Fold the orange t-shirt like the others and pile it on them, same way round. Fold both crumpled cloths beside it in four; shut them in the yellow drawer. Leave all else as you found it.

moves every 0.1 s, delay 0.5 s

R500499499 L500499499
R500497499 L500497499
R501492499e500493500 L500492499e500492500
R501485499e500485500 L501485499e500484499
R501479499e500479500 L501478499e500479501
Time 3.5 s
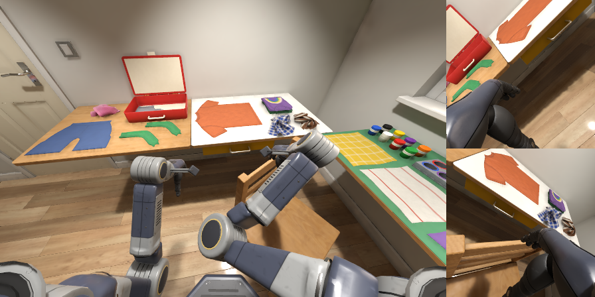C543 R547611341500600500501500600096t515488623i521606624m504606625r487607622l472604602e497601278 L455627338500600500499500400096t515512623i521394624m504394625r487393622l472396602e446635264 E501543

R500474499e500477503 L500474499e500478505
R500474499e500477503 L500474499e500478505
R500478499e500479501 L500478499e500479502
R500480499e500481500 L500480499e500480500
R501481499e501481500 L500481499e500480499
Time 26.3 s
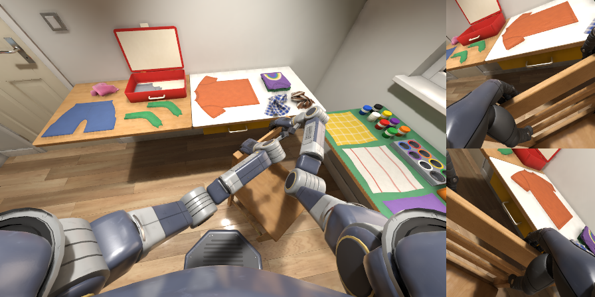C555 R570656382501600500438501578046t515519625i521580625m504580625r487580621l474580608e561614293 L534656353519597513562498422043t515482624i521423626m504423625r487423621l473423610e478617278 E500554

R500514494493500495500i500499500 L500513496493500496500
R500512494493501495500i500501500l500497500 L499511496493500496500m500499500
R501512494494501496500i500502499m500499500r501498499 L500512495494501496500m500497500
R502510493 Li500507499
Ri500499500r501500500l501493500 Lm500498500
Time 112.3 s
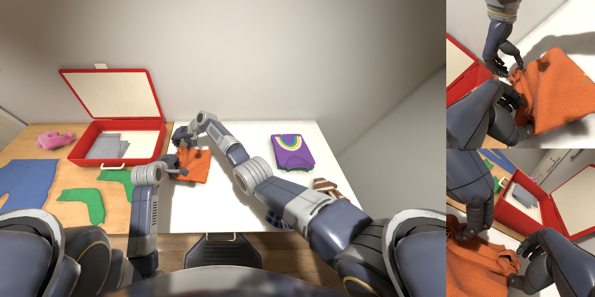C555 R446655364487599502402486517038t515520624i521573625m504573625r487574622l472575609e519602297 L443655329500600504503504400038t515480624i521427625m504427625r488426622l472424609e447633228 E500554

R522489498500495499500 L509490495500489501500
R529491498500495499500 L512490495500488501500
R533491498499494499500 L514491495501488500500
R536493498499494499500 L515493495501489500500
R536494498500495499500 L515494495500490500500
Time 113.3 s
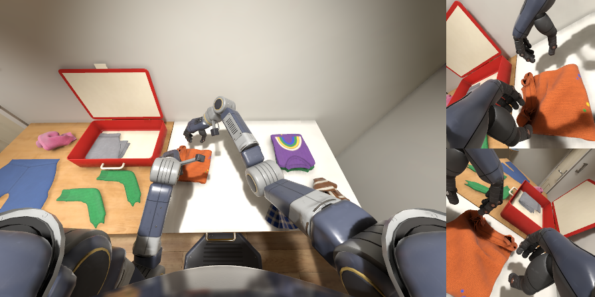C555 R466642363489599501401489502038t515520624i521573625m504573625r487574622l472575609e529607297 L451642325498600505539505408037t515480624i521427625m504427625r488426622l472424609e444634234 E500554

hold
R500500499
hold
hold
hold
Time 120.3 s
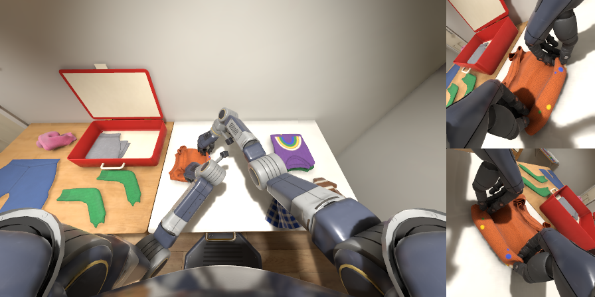C555 R477664358500600500405500469000t515542624i516559625m503555625r487550622l472553610e530604301 L469664325500600500579500439000t515465624i522451625m502452625r488453622l472451609e444634248 E500554

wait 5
R500503499 L500503498
R498498499 L499499498
R497493499 L498494498
R496489499 L497489498
R496487499 L497487498m503510495
R497486499i504477491 L498486499
R497486500 L498487499
R497487500 L498487499t504463481m503510495
R497487500 L498487499
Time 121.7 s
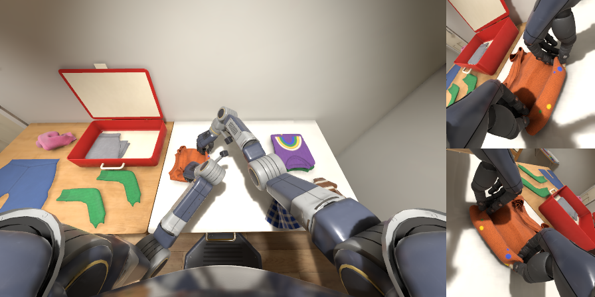C555 R476662358500600500405500469000t515542624i516560625m503555625r487550622l472553610e530604300 L468662324500600500579500439000t516464624i522451625m502452625r488453622l472451609e444634247 E500554

R497486500 L498487499
R497487500 L498488498
R498492499 L499492499
L500497499
hold
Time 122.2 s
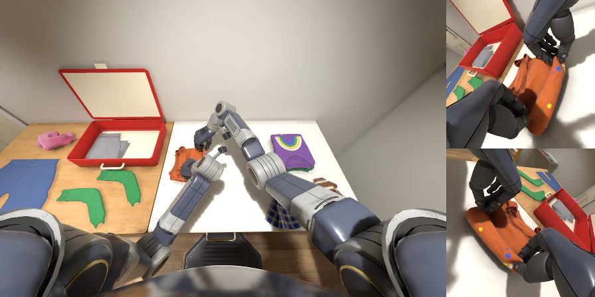C555 R474655358500600500405500469000t515542624i516559626m503554625r487550622l472553610e529603301 L467655324500600500579500439000t516464624i522450625m502454625r488453622l472451609e445634249 E500554

hold
hold
hold
hold
hold
R495487500501501502500 L496487499501501502500
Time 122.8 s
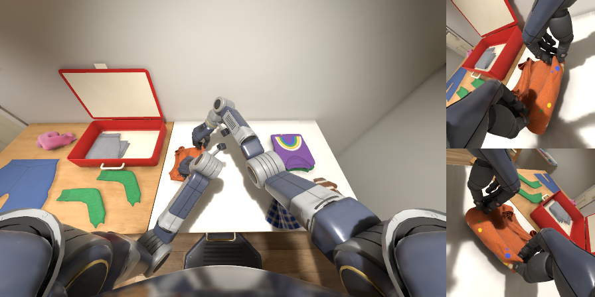C555 R472650358500600500405500469000t515542624i516559626m503554625r487550622l472553610e529601301 L466651324500600500579500439000t516463624i522450626m502454625r488453622l472451609e445634251 E500554

R489475501501501504500 L491475499501501504500
R489472500501501504500 L491472499501501504500
R492475500501501504500 L492475499501501504500
R495476500501501504500 L493476500501501504500e515499504
R497475500501501504500 L495476500501501504500e525499500
R498475499501501504500 L497476498500501504500e527498500
R499474499501501504500 L497474499501501505500e527496502
R500472499501503504500 L498473499501502505500e525495504
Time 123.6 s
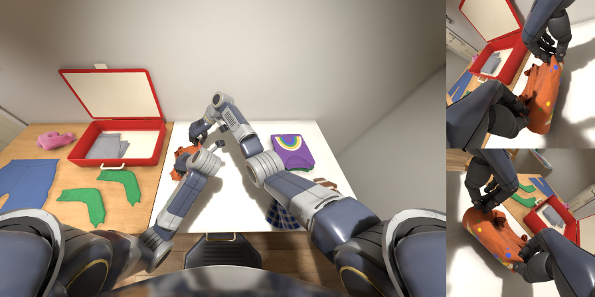C555 R469642359496600501405496470000t515542624i516559626m503555625r487550622l472553610e528601302 L463642324496600501578504438000t516463624i522450626m502454625r488453622l472451609e446633254 E500554

R503471498501506503500 L499472498501505503500e519494507
R507470498500509502500 L500470499501509502500i496523488e515494509
R511469498500510502500 L501469500501510502500e516493512
R513469497501510502500 L502469500501510503500e518492513
R516471496501510502500 L502471500501511503500e519491511
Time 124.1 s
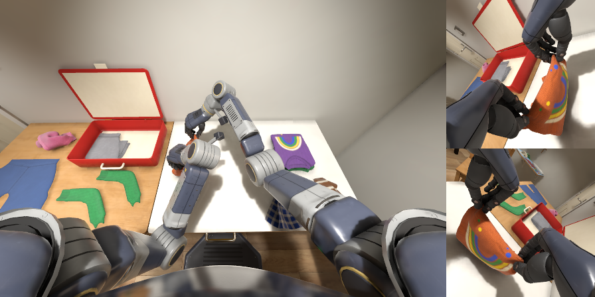C555 R466629359488599503405490471000t515542624i516560626m503555625r487550622l472553610e528600302 L460629324488599503576511436000t516463624i522450626m502454625r488453622l472451609e457632255 E500554

R517474496501511502500 L502474501501511502500e519491509
R518480497501511502500 L501479501501510502500e518492505
R518486497501510502500 L501485501501510502500e515494501
R517490496500510501500 L502490501501511502500e512495498
R516493495500511500500 L503493501500511501500e511496496
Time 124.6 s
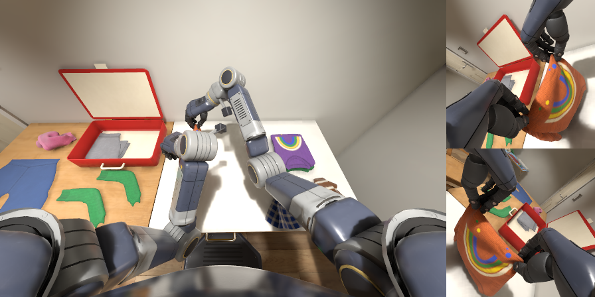C555 R470613358484599506402485486000t515542624i516560626m503555625r487550622l472553610e530602301 L460613324484599506565515426000t515463624i522449626m502454625r488453622l472451609e467629260 E500554

R517494495500512500500 L505494501500511500500e511495496
R518494494500512500500 L506494501500511500500e511495496
R519495493500511500500 L507495501500512500500e512495496
R519496492500511500500 L508496501500512500500e512495497
R519496491500511500500 L509496502500511500500e508496500
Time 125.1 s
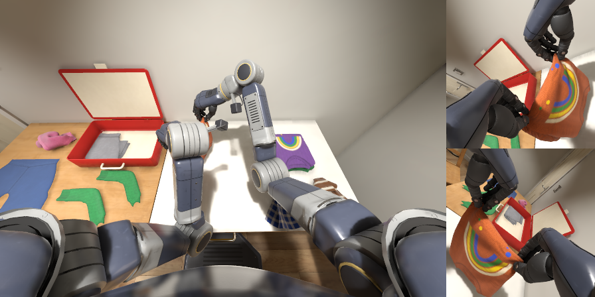C555 R480602357482598511402482506000t515542624i516560626m503555625r487550622l472553610e533607299 L460602326482598511548519414000t515462624i522449626m502453625r488453622l472451609e476625262 E500554

R519496491500512499500 L509497502500511500500e504497502
R519497491500512499500 L509497502500512500500
R519497491500511500500 L510497502500512499500
R520498491500511500500 L511498503500511499500
R520498490500511499500 L511498503501511500500
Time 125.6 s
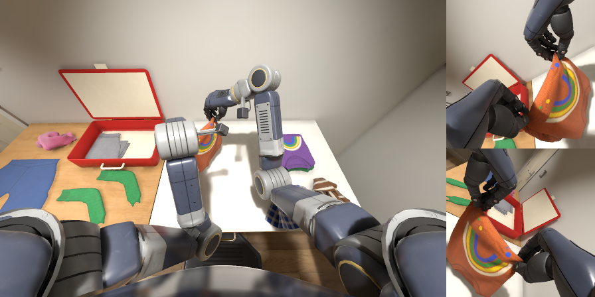C555 R490600354485598515406481527000t515542624i516560626m503555625r487550622l472553610e536612295 L464600327485598514529518406000t516462624i522449626m502453625r488453622l472451609e482622260 E500554

R519498490500511499500 L511498503501511500500
R518499491500512500500 L510499503500511500500
R517500491499512500500 L510500503500512500500
R517500491499511500500 L511500503500512500500
R517499491500511500500 L512500504500511499500
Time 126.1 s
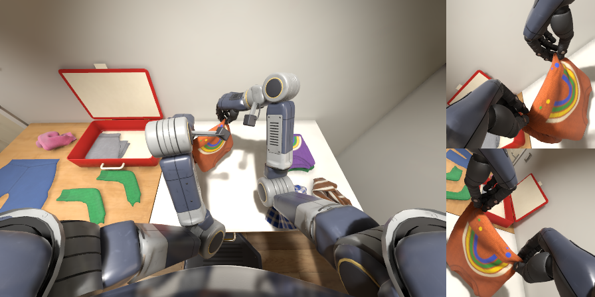C555 R500598349488598518414481547000t515542624i516560626m503555625r487550622l472553610e539617290 L470598329489598517508518402000t516462624i522449626m502453625r488453622l472451609e484620261 E500554

R518499490500511499500 L512500504500511499500
R517499489500511499500 L513500503500512500500
R516499489500512500500e499505492 L514500504500512500500
R516500489500512500500 L514500504500511500500
R516500489500511499500 L514500504500511500500
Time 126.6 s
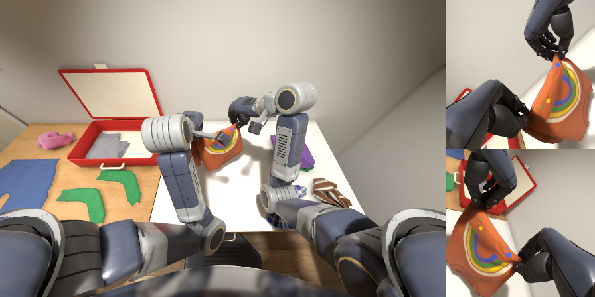C555 R511598345492598519426481565000t515542624i516560626m503555625r487550622l472553610e541620286 L476598332492598520486519403000t516462624i522449626m502453625r488453622l472451609e485620263 E500554

R517500489500511499500 L515500505500511500500
R515499490500510500500 L513500504500510499500
R508499494500506500500 L507500502500506499500
hold
hold
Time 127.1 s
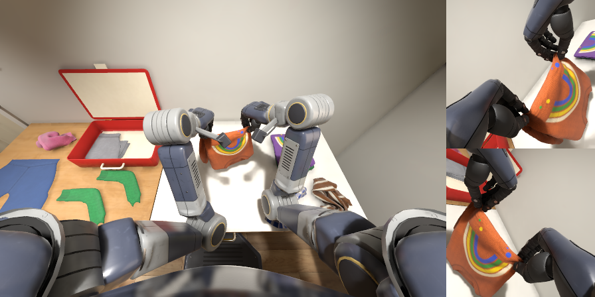C555 R520598340497598521442481579000t515542624i516560626m503555625r487550622l472553610e541623282 L484598334497598521466518408000t516462623i522449626m502453625r488453622l472451609e485618265 E500554

hold
hold
hold
hold
hold
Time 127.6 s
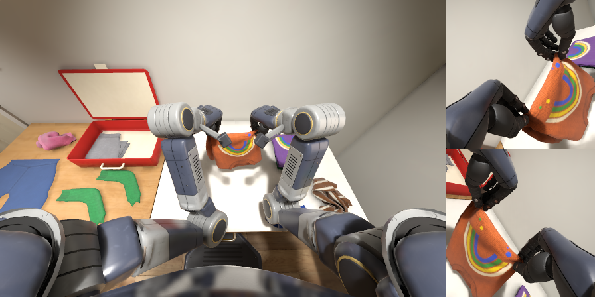C555 R526598336500598521453481586000t515542624i516560626m503555625r487550622l472553610e542624280 L489598336500598521453519414000t516462623i522449626m502453625r488453622l472451609e486617267 E500554

hold
hold
hold
hold
hold
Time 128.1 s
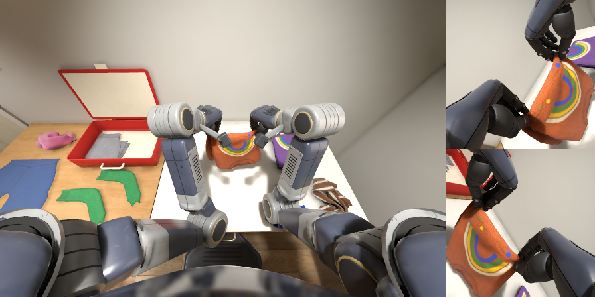C555 R526598336500598521453481586000t515542624i516560626m503555625r487550622l472553610e542624280 L489598336500598521453519414000t516462623i522449626m502453625r488453622l472451609e486617267 E500554

hold
hold
hold
hold
R499508499 L499508499
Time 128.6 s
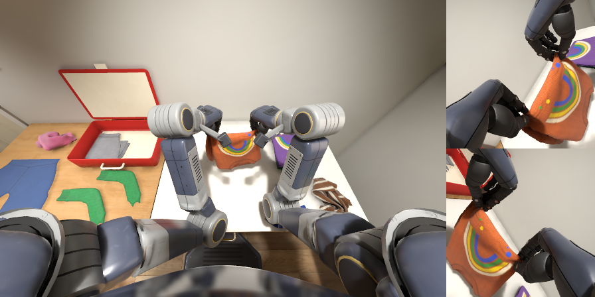C555 R526598336500598521453481586000t515542624i516560626m503555625r487550622l472553610e542624280 L489598336500598521454519413000t516462623i522449626m502453625r488453622l472451609e486617267 E500554

R499516500 L498516499e493510488
R498519500 L497519500e491511487
R498519500 L497518501e488511488
R498518501 L497518501
R498518503 L497518502
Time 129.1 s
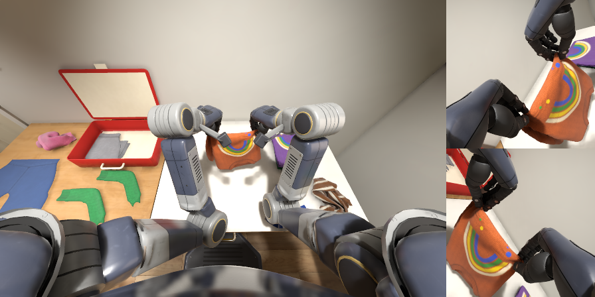C555 R526598336500598521453481586000t515542624i516560626m503555625r487550622l472553610e542624280 L489598336500598521454519413000t516462623i522449626m502453625r488453622l472451609e486617267 E500554

R498517505499500500500 L497517505499500500500
R498516507 L497516508
R499515512 L497515512499500500500
R499515516499500500500 L498515515
R499514519 L498514518499500500500
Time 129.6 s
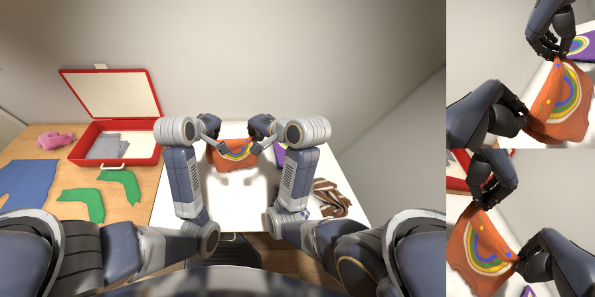C555 R525608337500598521453481586000t515542624i516560626m503555625r487550622l472553610e544629269 L488608337500598521453519414000t516462623i522449626m502453625r488453622l472451609e480623260 E500554

R499513520499501500500 L498514520
R500514520 L497514520499500500500
R500514519499500500500 L497515519
R499515518 L498515518499500500500
R499515518499500500500 L498515518499500500500
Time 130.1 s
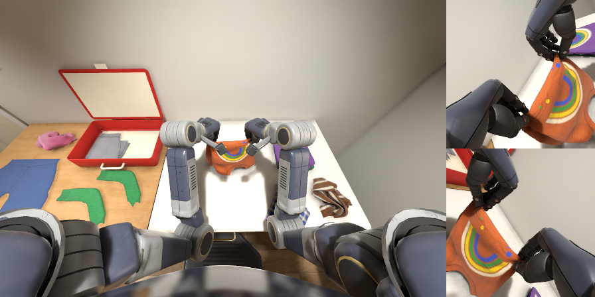C555 R524617343500598519453483586000t515542624i516560626m503555625r487550622l472553610e545631265 L487617343500598519453517413000t516462623i522449626m502453625r488453622l472451609e476626259 E500554

R499515518 L498515518499500500500
R499515518499500500500 L498516518499500500500e504495509
R499516518498500500500 L498516518499500500500
R500516519498501500500 L498516518498500500500
R500516518 L498516518
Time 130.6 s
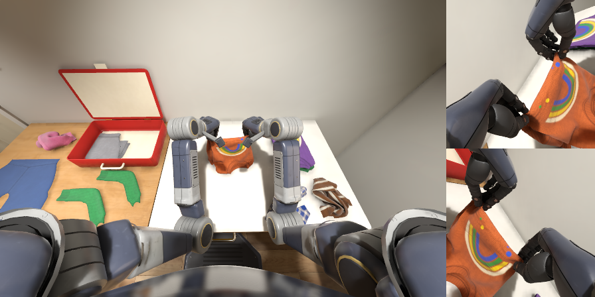C555 R524625353500599517453485587000t515542624i516560626m503555625r487550622l472553610e545630267 L486625353500599517453515413000t516462623i522449626m502453625r488453622l472451609e476625263 E500554

R500515518499500500500 L498516518499500501500
R500515518499500500500 L498516517499500501500
R500515518499501500500 L498515517499500500500
R499515517498501500500 L498515517499500500500
R499515516 L497516517498500500500
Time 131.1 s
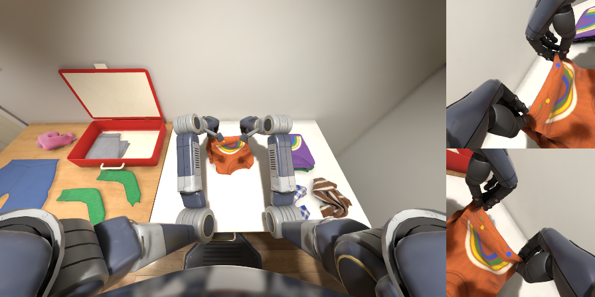C555 R523635364500599513453488587000t515542624i516560626m503555625r487550622l472553610e544629271 L485635364500599513454512412000t516462623i522449626m502453625r488453622l472451609e477622268 E500554

R500515516499500500500 L498515516
R500515516499500500500 L498515516499500500500
R499515516498500500500 L498515516499500500500
R499515516 L497515516499500500500
R499515516499500499500 L497515516499500500500
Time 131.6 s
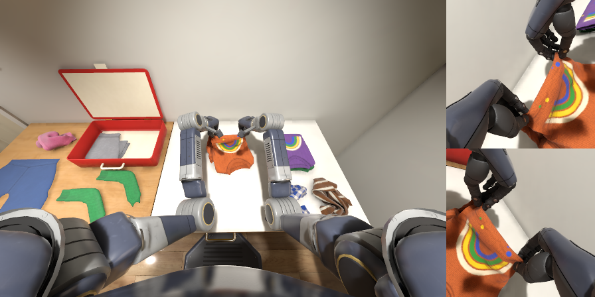C555 R522644374500600510453491588000t515542624i516560626m503555625r487550622l472553610e544626276 L485644374500600510454509412000t516462623i522449626m502453625r488453622l472451609e477619274 E500554

R500515515499500499500 L498515515498501501500
R500515515499500500500 L498515515
R500514514498501500500 L498514514499500500500
R500508508499501500500 L498508508
hold
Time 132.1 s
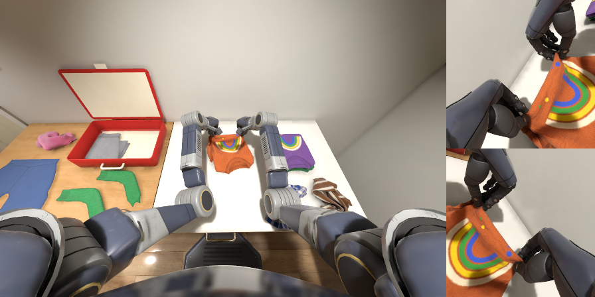C555 R522654382500600506453494588000t515542624i516560626m503555625r487550622l472553610e543623283 L484654383501600506454506411000t516462623i522449626m502453625r488453622l472451609e476616281 E500554

R501498499
hold
R501499500
Lt504468484i497523489m503508495l500499500
Lt502481492i498511495m502500498r500496500l499494501
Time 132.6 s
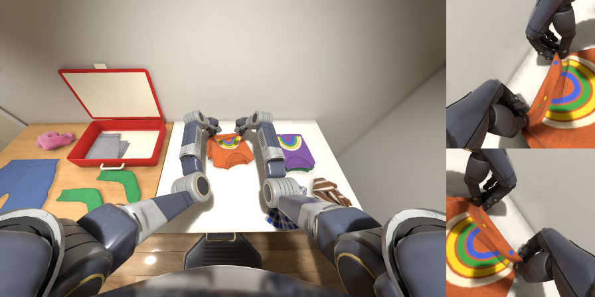C555 R521661389500600503453497588000t515542624i516560626m503555625r487550622l472553610e543618289 L484661389501600503453503412000t516462623i522449626m502453625r488453622l472451609e473611289 E500554

Lt500502499i500492500m500486499r500486500l499484501
Lt498512501i499485499m499483499r500483500l500482500
Lt498516502m499483500r500487500
Li500489499r500491500l501494499
Lt499505501i500496500m499496501l500497499
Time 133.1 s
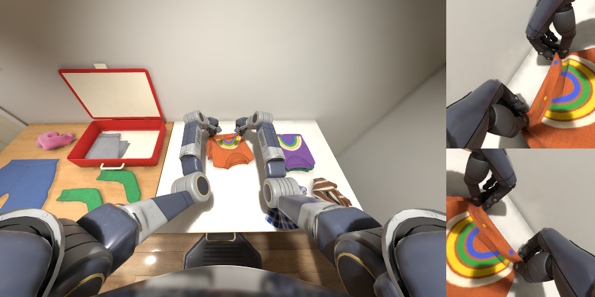C555 R521662390500600504453497588000t515542624i516560626m503555625r487550622l472553610e543618289 L484662390501600503454503412000t516462624i522449626m503453626r488453622l472451609e473611289 E500554

Li500499500
L500499499t500499500m500501500
Li500501500
hold
hold
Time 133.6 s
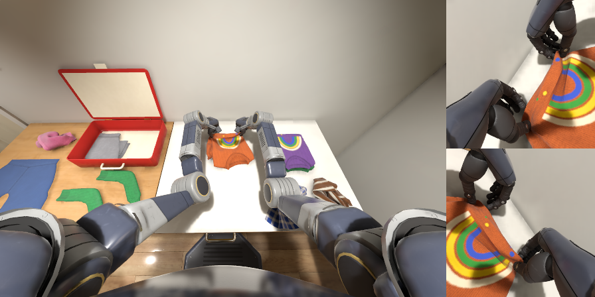C555 R522662390500600504453497588000t515542624i516560626m503555625r487550622l472553610e543618289 L483662390500600503453503412025t515473625i521433625m504433625r487435622l472432610e473611289 E500554

hold
hold
L499499499
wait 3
L500496499500494500500e506497500
L500491499499489500500
L501489499499487500500
L500490499499487500500
L500492498499487500500
L499493498499487500500
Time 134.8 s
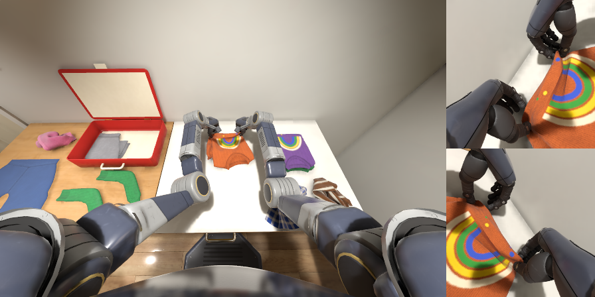C555 R522661390500600504453497588000t515542624i516560626m503555625r487550622l472553610e543618289 L483661390500600503454503411026t515474625i521433625m504433625r487433622l472430609e473611289 E500554

L499494498499487500500
L500494499499487500500
L500495498499488500500
L499496496500490500500
L498496494500490500500
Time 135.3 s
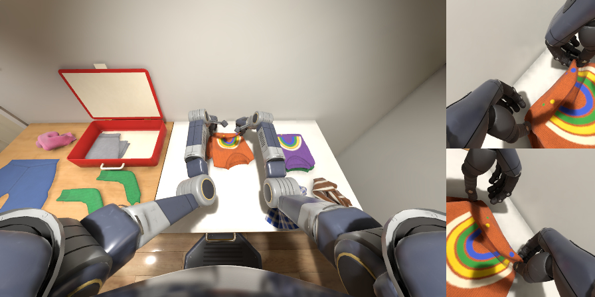C555 R522661390500600504453497588000t515542624i516560626m503555625r487550622l472553610e543618289 L483657390500600501478501403026t515474625i521433625m504433625r487433622l472430609e477611287 E500554

L498497492500490500500
L498497492500490500500
L497498491500491500500
L498499494500495500500
hold
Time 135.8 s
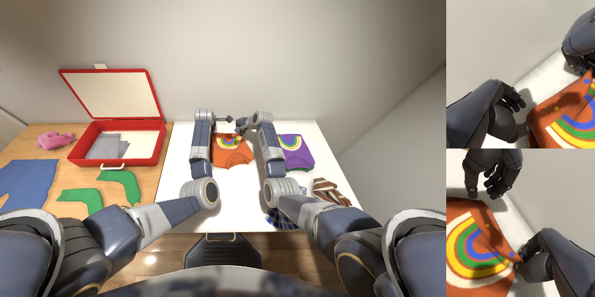C555 R522661390500600504453497588000t515542624i516560626m503555625r487550622l472553610e543618289 L483654388500600500500500400026t515474625i521433625m504433625r487433622l472430609e480610285 E500554

hold
hold
L502504499500501500500
L505510498500502500500
L505512498500502500500
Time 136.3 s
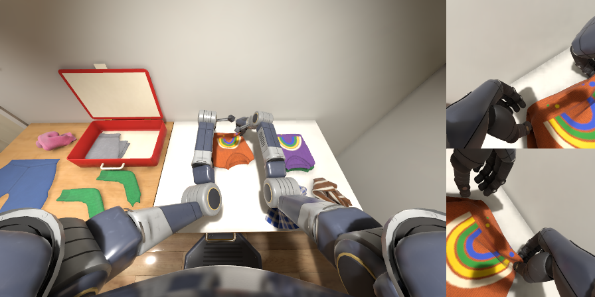C555 R522661390500600504453497588000t515542624i516560626m503555625r487550622l472553610e543618289 L482654385500600500514500401026t515474625i521433625m504433625r487433622l472430609e482612281 E500554

L505511498500502500500
L503509498500502500500
L502508498500502500500
L501507499
L500506499
L499505499
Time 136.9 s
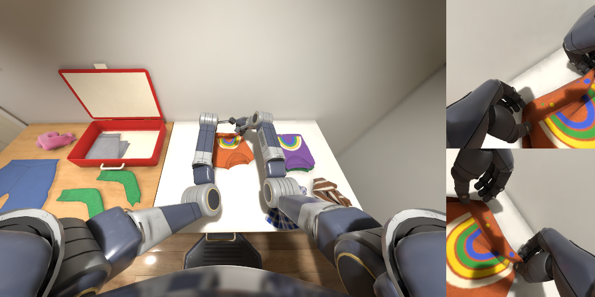C555 R522661390500600504453497588000t515542624i516560626m503555625r487550622l472553610e543618289 L484657385500600500512500401026t515474625i521433625m504433625r487433622l472430609e481612281 E500554

L500505499
L500504499
L499504499
L499503499t500500499
L500503499
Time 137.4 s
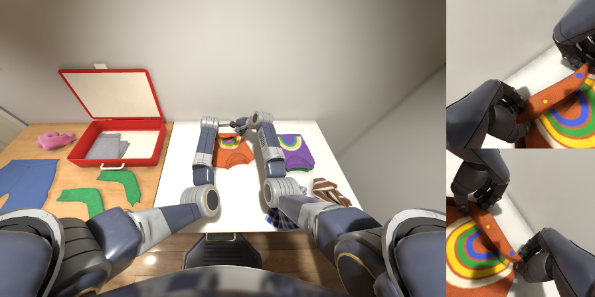C555 R522661390500600504453497588000t515542624i516560626m503555625r487550622l472553610e543618289 L485662385500600500509500400026t515474625i521433625m504433625r487433622l472430609e480613281 E500554

hold
Lt501500500
Lt501499500
Lt501498500i500501500m500501500r500506500l500506500
Lt501492498i500504499m500503499
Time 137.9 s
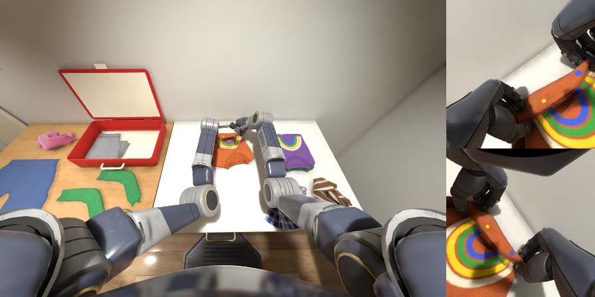C555 R522661390500600504453497588000t515542624i516560626m503555625r487550622l472553610e543618290 L485664385500600500510500400026t515474625i521433625m504433625r487433622l472430609e480614281 E500554

Lt502480494i500510497m500506498
Lt504468488i499516495m500509497
Lt504469487i499516494m501509497l500501500
Lt503478490i499514495m501508498r500502500l500503500
Lt503481491i500515495m501508498r500503500l500504500
Lt503480490i500516494r500504500
Lt503479490i500517494m500509497r500504500l500503500
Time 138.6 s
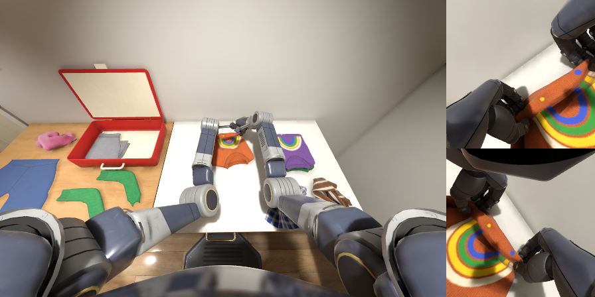C555 R522661390500600504453497588000t515542624i516560626m503555625r487550622l472553610e543618290 L485664385500600500510500400012t515465621i521439624m504437624r487438622l472436609e480614281 E500554

Lt503478489i499518493m500510496l500503500
Lr500503500
Lt503477488i499519492m500510496l500503500
hold
Li499520492m500510496r500501500
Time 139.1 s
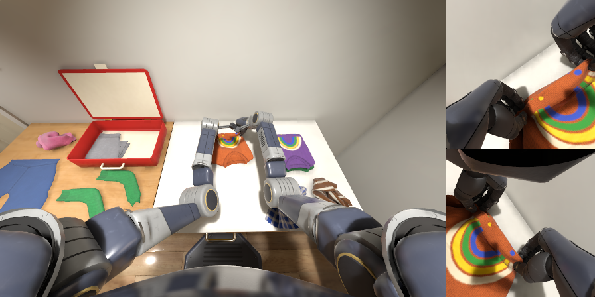C555 R522661390500600504453497588000t515542624i516560626m503555625r487550622l472553610e543618290 L485664385500600500510500400001t516456620i521440624m505440624r487442622l472440609e480614281 E500554

Lm501510496r500501500
L500502498t502477488m501510496l500501500
Li498521492r500502500
Lt502476487m500510496
Ll500501500
Lt501475487m500511496
Lt501475487i495521491m501510496r500501500l500502500
hold
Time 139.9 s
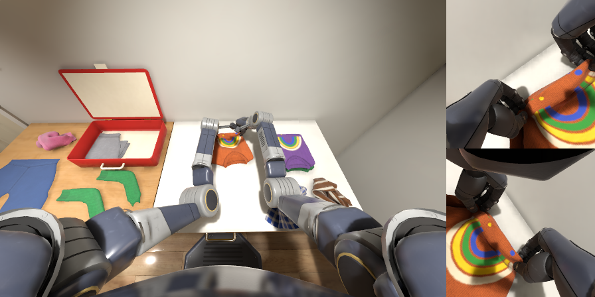C555 R522661390500600504453497588000t515542624i516560626m503555625r487550622l472553610e543618290 L485664385500600500510500400000t517455620i522440625m504442624r487446622l472444609e480614281 E500554

Lt501474486i494522491m501510496r500502500l500502500
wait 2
R500495498 L500497496500502500500i496524490m501510495r500501499l500501500
R499490496501500500500 L500491495501503500500t502474485i496524490e504500496
R499488495 L500487495501502500500r500501500
R500488494 L500485496501502500500i500525489
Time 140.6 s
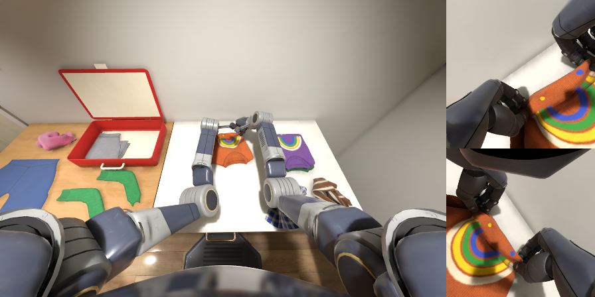C555 R522661390500600504453497588000t515542624i516560626m503555625r487550622l472553610e543618290 L485664385500600500510500400000t519455621i525441626m504445625r487449622l472447609e480614281 E500554

R500488494501500500500 L500485496501502500500t503474486m502509496l500501500
R500488495 L499486496502502500500r500501500
R500488495 L499486496502503500500m501506497
R500488495501500500500 L500486496501503500500t500474485
R499489495 L500485496501502500500i494525489r500501500l500501500
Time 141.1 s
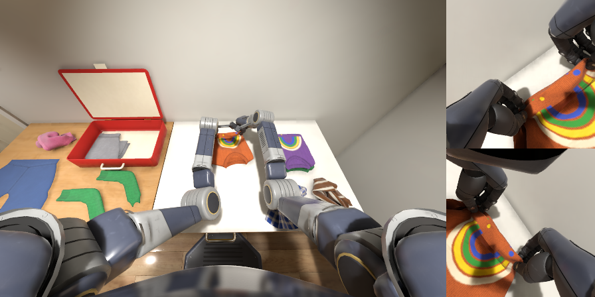C555 R522658389500600505453496588000t515542624i516560626m503555625r487550622l472553610e543619288 L485660384500600501507501400000t518454621i521440627m503448624r487450622l472448609e481614279 E500554

R499489496 L500486496501502500500m500507497
R500493497 L500492498
L500497499t500474485i494526489
hold
R500499499501500500500 L499499499
